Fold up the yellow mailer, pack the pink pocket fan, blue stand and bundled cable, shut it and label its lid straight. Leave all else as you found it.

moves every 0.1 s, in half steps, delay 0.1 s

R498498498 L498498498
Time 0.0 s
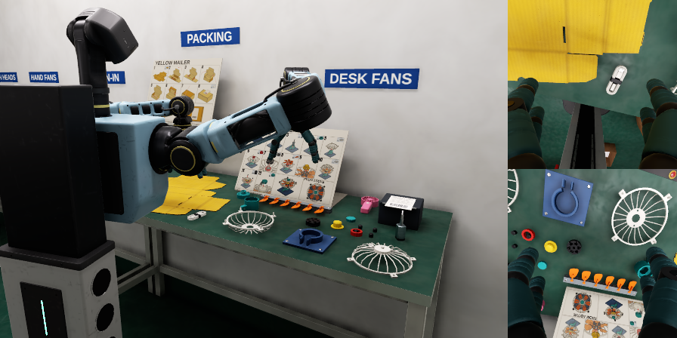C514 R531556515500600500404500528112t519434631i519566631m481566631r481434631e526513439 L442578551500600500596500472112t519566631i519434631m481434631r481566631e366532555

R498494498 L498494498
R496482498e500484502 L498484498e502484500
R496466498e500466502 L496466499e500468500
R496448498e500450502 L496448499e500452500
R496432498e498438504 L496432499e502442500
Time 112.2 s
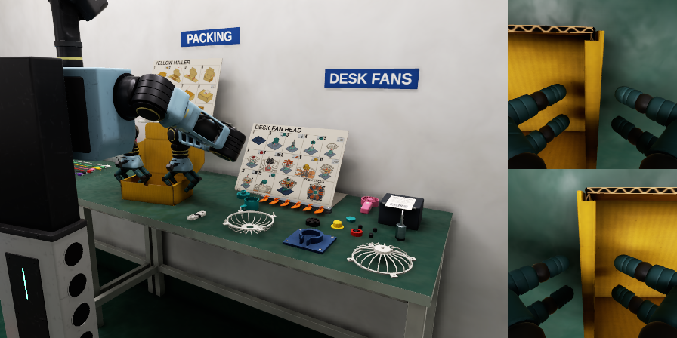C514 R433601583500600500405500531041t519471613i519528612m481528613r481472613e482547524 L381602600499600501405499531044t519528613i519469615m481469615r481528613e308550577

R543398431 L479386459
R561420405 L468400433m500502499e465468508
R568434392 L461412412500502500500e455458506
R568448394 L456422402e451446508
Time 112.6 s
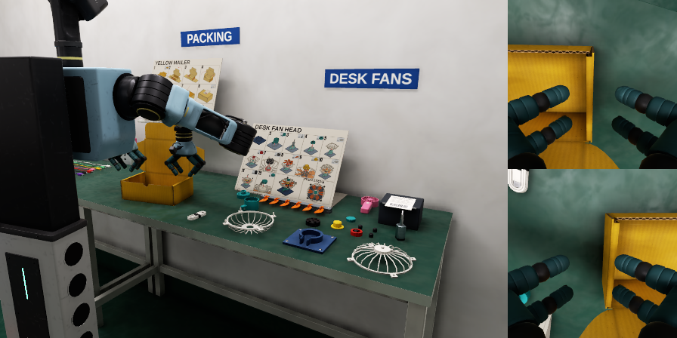C514 R441586572500600501405499531041t519471613i519528613m481529613r481472613e492542515 L377586592500600501405500532041t519528613i519471613m481471613r481529613e303545579

R558458407 L455428399e453440508
R538474436 L458436408e461438509
R521486464 L464448421e469448508
L475466446e481468504
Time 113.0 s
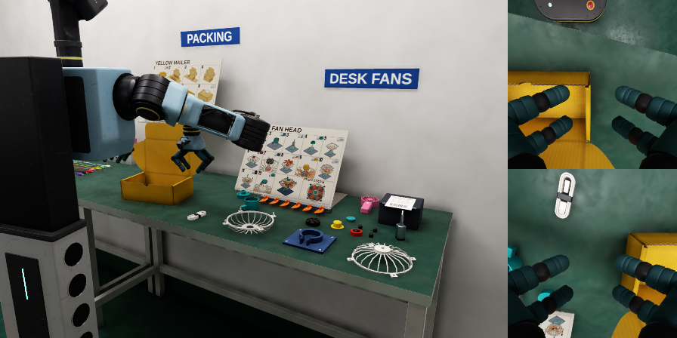C514 R449581560500600501405499531041t519471613i519528613m481529613r481472613e499537504 L371575577501600501405500532041t519528613i519471613m481472613r481529613e296535580

hold
R500500498
hold
hold
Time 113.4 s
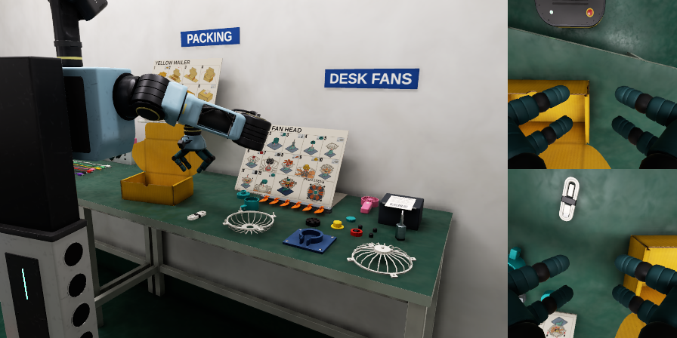C514 R449581560500600500405500531041t519471613i519528613m481529613r481472613e499537503 L369573574500600500405500532041t519528613i519471613m481472613r481529613e294534580

hold
L498500498
hold
R499498496 L496500498
R499498494
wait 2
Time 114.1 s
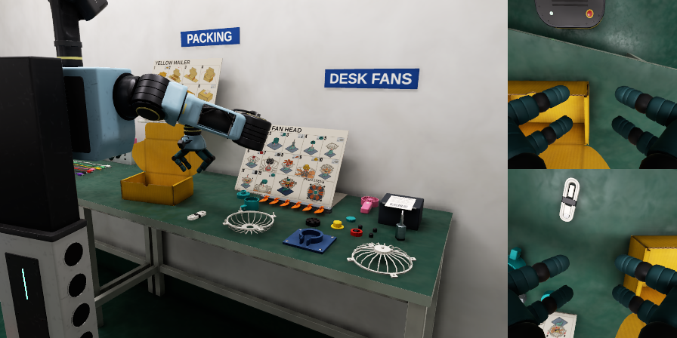C514 R449581559500600500405500531041t519471613i519528613m481529613r481472613e499537503 L369573574500600500405500532041t519528613i519471613m481472613r481529613e294533580

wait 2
Lt500502502i500499501m500498501r500501501
Lt500509510i500491509m500491509r500509509
Lt500522517i500478517m500478517r500522517
Lt500529516i500470517m500470517r500530517
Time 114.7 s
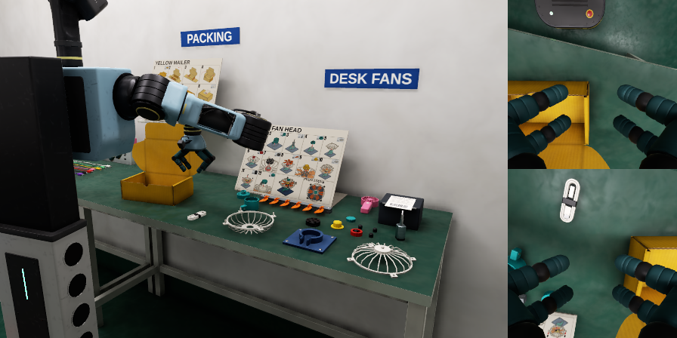C514 R449581559500600500405500531041t519471613i519528613m481529613r481472613e499537503 L369573574500600500405500532058t519538622i519464621m481464621r481536621e294533580

Lt500528509i500475511m500475511r500525511
hold
Lt500508500i500490500m500489500r500511500
hold
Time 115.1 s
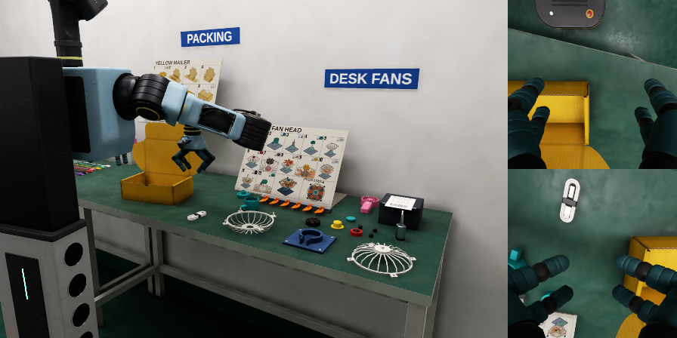C514 R449581559500600500405500531041t519471613i519528613m481529613r481472613e499537503 L369573574500600500405500532111t519565631i519438632m481438632r481562632e294533580

hold
Rt500499502i500502502m500501502r500498502 Li500498500
Rt500491510i500509510m500509510r500491510
Rt500478517i500522517m500522517r500477517
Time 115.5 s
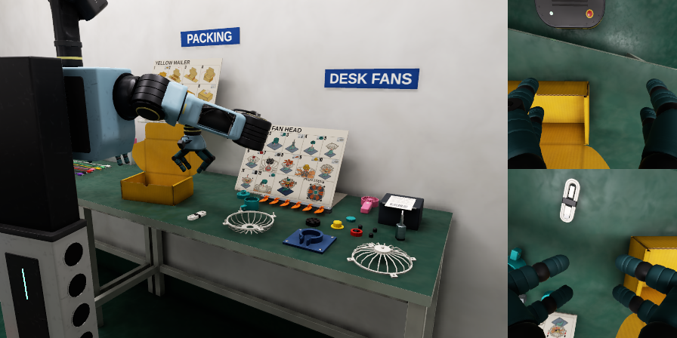C514 R449581559500600500405500531045t519469616i519531615m481530615r481469615e499537503 L369573574500600500405500532112t519566631i519434631m481434631r481566631e294533580

Rt500471516i500530517m500530517r500470517
Rt500472509i500525511m500525511r500475511
Rt500483502m500515504
Ri500510500m500510500r500490500
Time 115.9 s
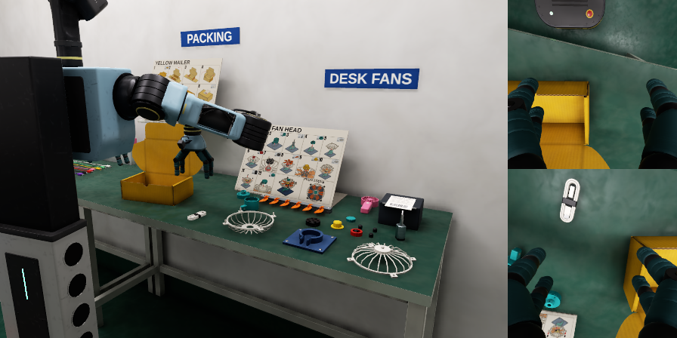C514 R449581559500600500405500531107t518436632i519560632m481560632r481440632e499537503 L369573574500600500405500532112t519566631i519434631m481433631r481566631e294533580

hold
Rt500499500
R501500496t500511500i500489500m500489500r500511500 Lt500489500i500511500m500511500r500489500
R501500492500502500500t500512500m500489500r500512500 Lt500488500i500512500m500512500r500487500
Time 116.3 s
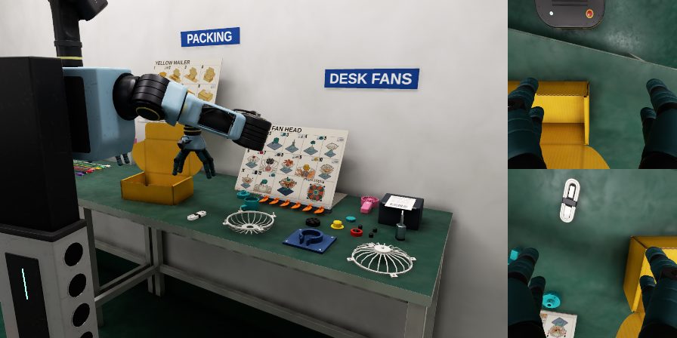C514 R449581559500600500405500531111t518436631i519564631m481564632r481436631e499537503 L369573574500600500405500532112t519564631i519436631m481435631r481565631e294533580

R502500488500506500500t500511500i500489500m500489500r500511500 Lt500489500i500511500m500512500r500488500
R502500484500508500500t500510499i500490499m500491499r500510499 Lt500489500i500510500m500511500r500489500
R502502482500510500500t500511499i500490499m500490499r500510499 Lt500489500i500511500m500511500r500488500
R503502480500510500500t500511500i500489500m500490500r500511500 Lt500489500i500511500m500511500r500488500
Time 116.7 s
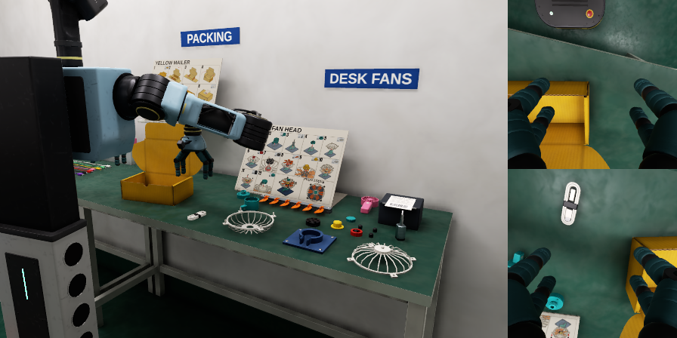C514 R449581557500600500406500535081t519452631i519549631m481550631r481451631e500536501 L369573574500600500405500532083t519548632i519449632m481450631r481550631e294533580

R503502476500512500500t500513500i500488500m500489500r500512500 Lt500489500i500510500m500511500r500489500
R503502474500514500500t500513500i500488500m500488500r500512500 Lt500489500i500511500m500511500r500489500
R504504472500516500500t500512500i500488500m500489500r500512500 Lt500489500i500511500m500511500r500488500
R506504472500516500500t500505500i500490500m500489500r500511500 Lt500495500i500511500m500511500r500490500
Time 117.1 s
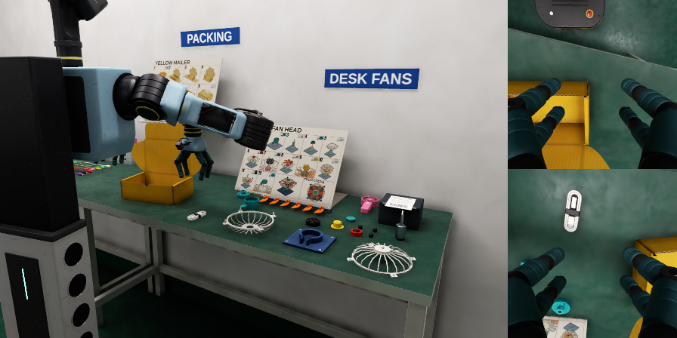C514 R450581554500600500409500541053t519467631i519536631m481537631r481464631e501536498 L369573574500600500405500532057t519535631i519462632m481462632r481537631e294533580

R506504471500516500500t500504500i500495500m500495500r500505500 Lt500495500i500504500m500505500r500495500
R506506471500516500500i500496500m500495500r500504500 Li500505500m500505500r500496500
R504508468500514500500t500503500i500496499m500496499r500504499 Lt500494499i500506499m500506499r500493499
R504510468500514500500t500507499i500489498m500489498r500511498 Lt500499500i500503500m500502500r500498500
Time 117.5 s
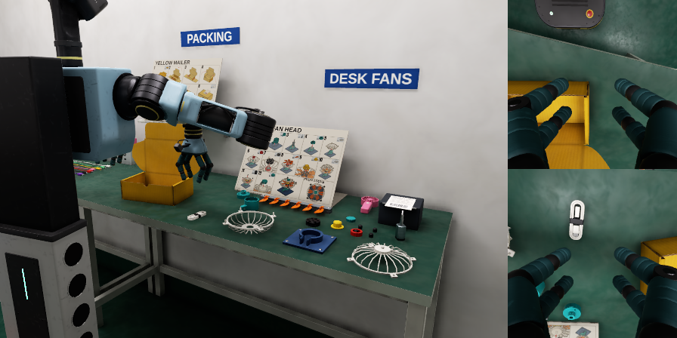C514 R451582549500600500413500549043t519470631i519530631m481531631r481470631e503534493 L369573574500600500405500532045t519530631i519468632m481469631r481530631e294533580

R506512469498514500500t500502499i500497499m500496499r500504499
R506516471498512500500t500499500i500501500m500501500r500499500 Lm500499500
R506520472500510500500m500504501
R503524474500506500500m500503501r500496501
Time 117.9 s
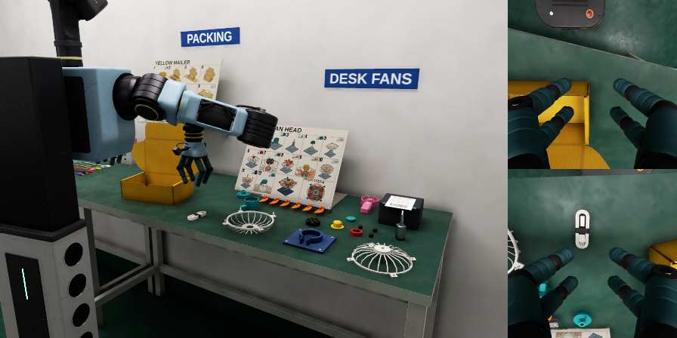C514 R452585545500600500416500555039t519472631i519527630m481528631r481473630e503533488 L369573574500600500405500532044t519530631i519470632m481470631r481529631e294533580

R503526476500504500500i500502501
R503526480
R502526482500502500500
R502524484
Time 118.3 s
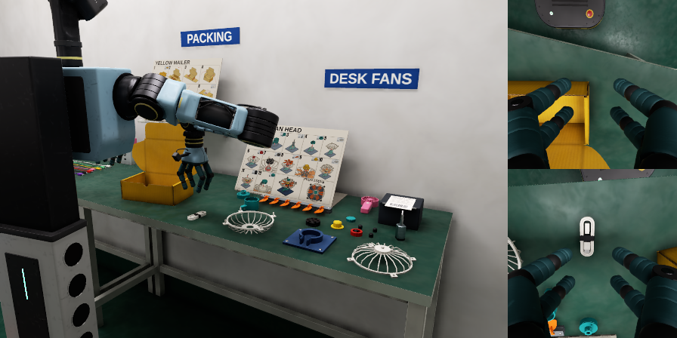C514 R453589542500600500417500556042t519471631i519529631m481529631r481471631e504532485 L369573574500600500405500532044t519530631i519470632m481470631r481529631e294533580

R502522486
R502518486
R502516488
R499514490
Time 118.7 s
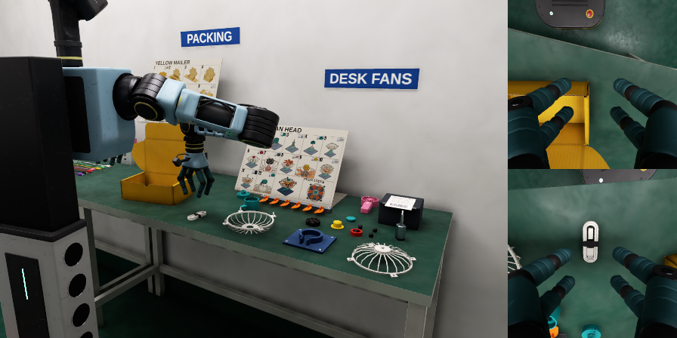C514 R453592540500600500418500557042t519471631i519529631m481529631r481471631e504531483 L369573574500600500405500532044t519530631i519470632m481470631r481529631e294533580

R499512492
hold
hold
R500500498
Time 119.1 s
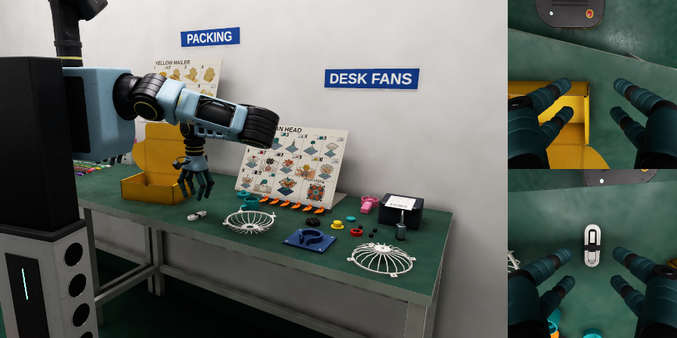C514 R453594539500600500418500557042t519471631i519529631m481529631r481471631e504531482 L369573574500600500405500532044t519530631i519470632m481470631r481529631e294533580

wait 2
R498530500500504500500
R498558500500506500500
R498574500500508500500
R498572500
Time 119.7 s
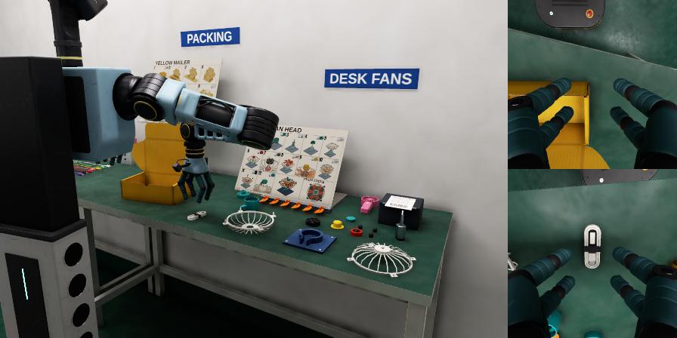C514 R453599539500600500419500558042t519471631i519529631m481529631r481471631e503534482 L369573574500600500405500532044t519530631i519470632m481470631r481529631e294534580

R498562498
R498554498
R498536498
hold
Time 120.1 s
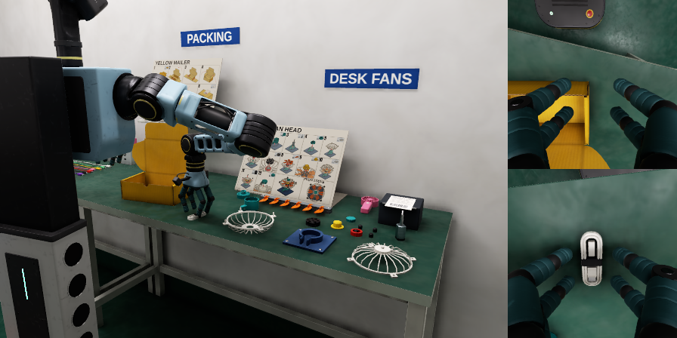C514 R453609539500600500420500560042t519471631i519529631m481529631r481471631e502537483 L369573574500600500405500532044t519530631i519470632m481470631r481529631e294533580

hold
Rt500504500i500495500m500495500r500505500
hold
Rt500504500i500495500m500495500r500505500
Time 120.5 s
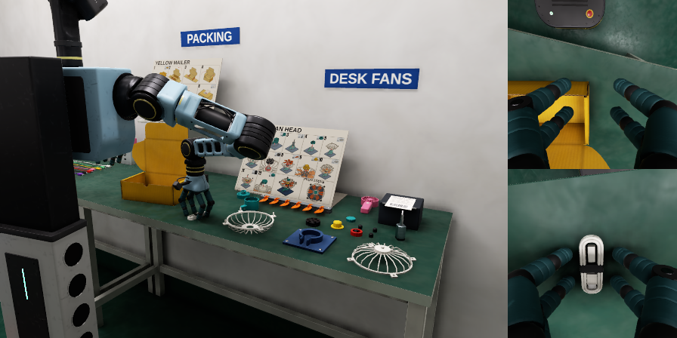C514 R453611539500600500420500560039t519473631i519528631m481527631r481473631e502538483 L369573574500600500405500532044t519530631i519470632m481470631r481529631e294534580

Rt500504500i500494500m500495500r500505500
Rt500504500i500494500m500495500r500505500
Rt500504500i500494500m500495500r500505500
Rt500504500i500494500m500495500r500505500
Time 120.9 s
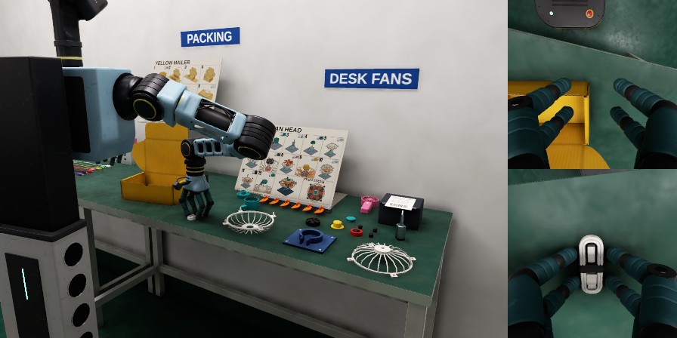C514 R453611539500600500420500560027t519478631i519521631m481522631r481479631e502538483 L369573574500600500405500532044t519530631i519470632m481470631r481529631e294534580

Rt500504500i500494500m500495500r500505500
Rt500501500i500498499m500498499r500502499
Rt500503499i500493498m500493498r500507498
Rt500506498i500488496m500488496r500511496
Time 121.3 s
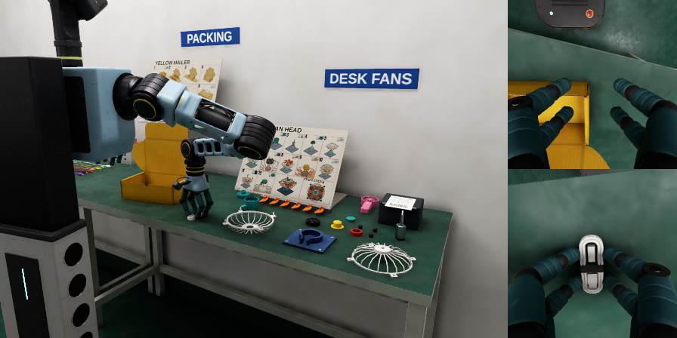C514 R453611539500600500420500560023t519479631i519519632m481520631r481480631e502538483 L369573574500600500405500532044t519530631i519470632m481470631r481529631e294534580

Rt500508497i500486495m500486495r500514495
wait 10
R498482500
R498462502
R491430507
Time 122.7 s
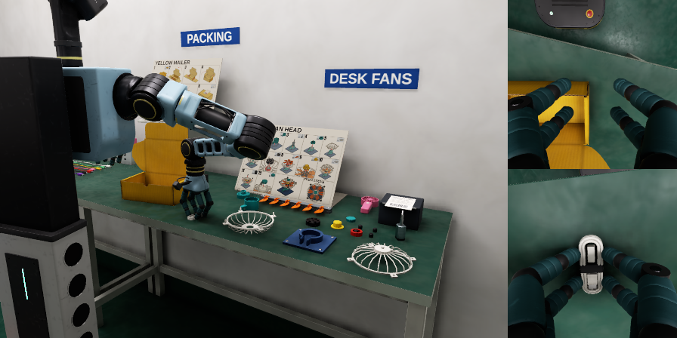C514 R453610539500600500420500560021t519480630i519517631m481518631r481481631e502537483 L369573574500600500405500532044t519530631i519470632m481470631r481529631e294534580

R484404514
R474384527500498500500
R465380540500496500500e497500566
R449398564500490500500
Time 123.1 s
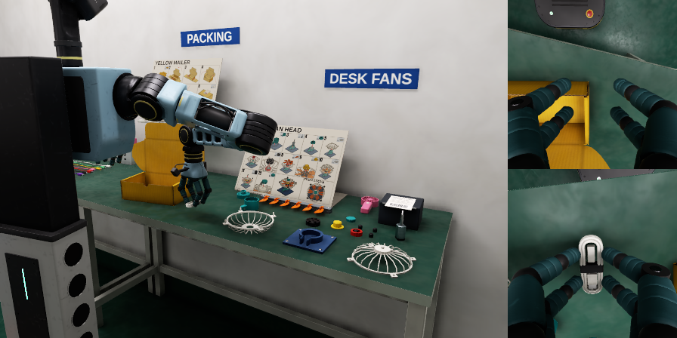C514 R451595542500600500420500559021t519480630i519517631m481518631r481481631e502536487 L369573574500600500405500532044t519530631i519470632m481470631r481529631e294534580

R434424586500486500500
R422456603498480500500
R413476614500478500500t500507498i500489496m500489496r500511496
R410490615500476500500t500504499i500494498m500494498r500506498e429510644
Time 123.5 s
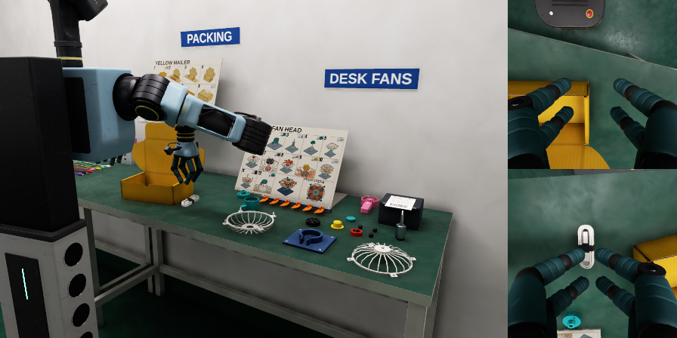C514 R441584555499600499415500553004t519487628i519507627m481508627r481492627e496542508 L369573574500600500405500532044t519530631i519470632m481470631r481529631e294534580

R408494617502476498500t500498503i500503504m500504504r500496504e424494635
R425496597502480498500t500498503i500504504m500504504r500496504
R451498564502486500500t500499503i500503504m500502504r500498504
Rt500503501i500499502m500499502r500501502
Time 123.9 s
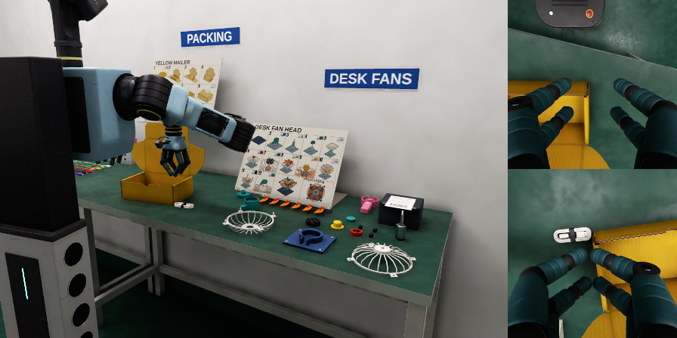C514 R428583573500600499410501543005t519486631i519508630m481510630r481490630e485541526 L369573574500600500405500532044t519530631i519470632m481470631r481529631e294534580

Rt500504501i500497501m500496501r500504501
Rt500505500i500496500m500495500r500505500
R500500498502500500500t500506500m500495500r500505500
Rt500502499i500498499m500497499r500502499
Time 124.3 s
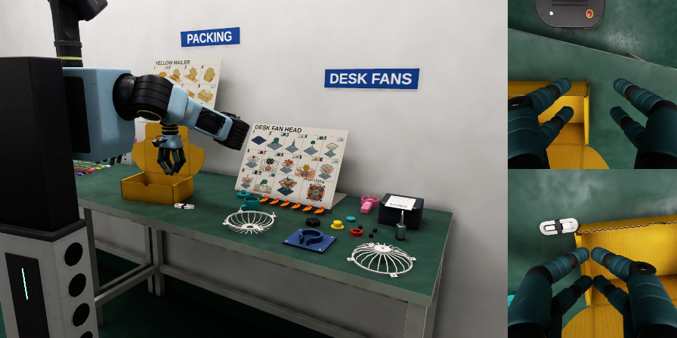C514 R426583575500600499409500541000t519491632i519505631m481507632r481493632e484541527 L369573574500600500405500532044t519530631i519470632m481470631r481529631e294534580

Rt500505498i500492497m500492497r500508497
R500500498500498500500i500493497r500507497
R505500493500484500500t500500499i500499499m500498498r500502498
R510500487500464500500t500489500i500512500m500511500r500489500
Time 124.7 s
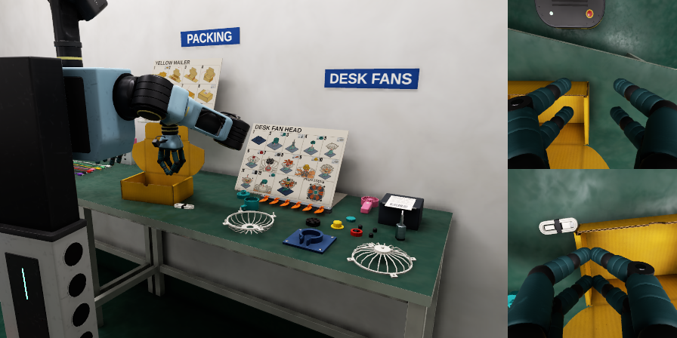C514 R426583575500600500409500540000t519492631i519504631m481506632r481494632e484541527 L369573574500600500405500532044t519530631i519470632m481470631r481529631e294534580

R514500482500442500500t500484500i500522500m500521500r500480500
R519500476500426500500t500481500i500523500m500522500r500479500
R521500475500416500500
R521500475500412500500
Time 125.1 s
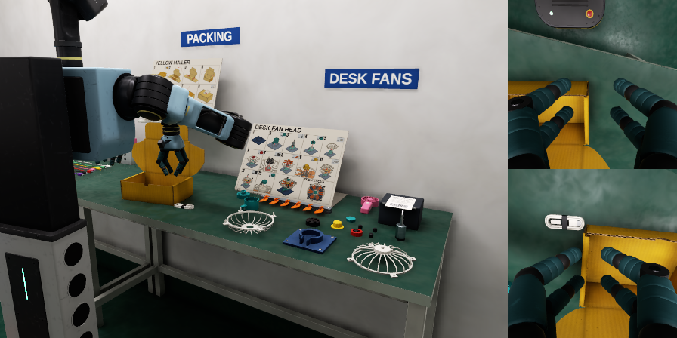C514 R428583573500600500401500512032t519475631i519524631m481524632r481476632e487539524 L369573574500600500405500532044t519530631i519470632m481470631r481529631e294534580

R523500475500410500500
R524500473500410500500
R524500473500410500500
R522500473500412500500
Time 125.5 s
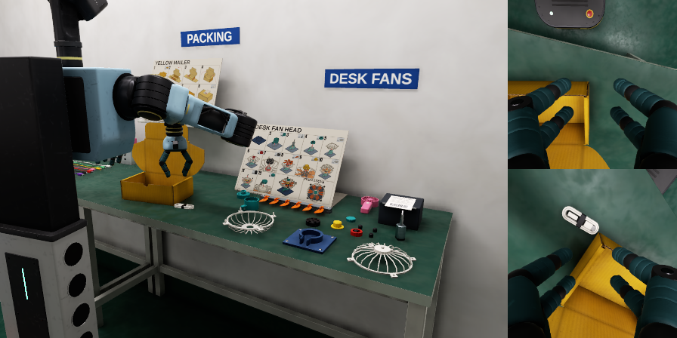C514 R432583569500600500407500464042t519471631i519529631m481529631r481471631e491537520 L369573574500600500405500532044t519530631i519470632m481470631r481529631e294534580

R521502475500412498500
R521502475500412500500
R523510475500410500500
R522518473500412500500
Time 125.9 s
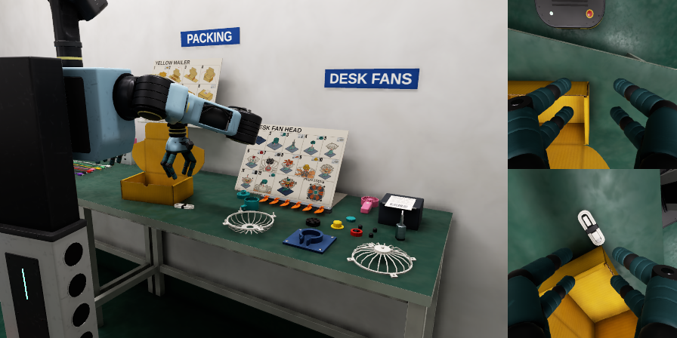C514 R435584565500600500434500425042t519471631i519529631m481529631r481471631e495535516 L369573574500600500405500532044t519530631i519470632m481470631r481529631e294534580

R517542478500428500500
R512564483500452500500
R507562491500474500500
hold
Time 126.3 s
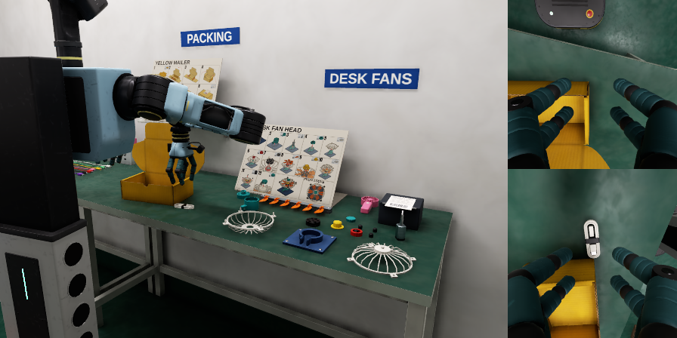C514 R438590562500600500465500406042t519471631i519529631m481529631r481471631e496536512 L369573574500600500405500532044t519530631i519470632m481470631r481529631e294534580

hold
R498504498
hold
hold
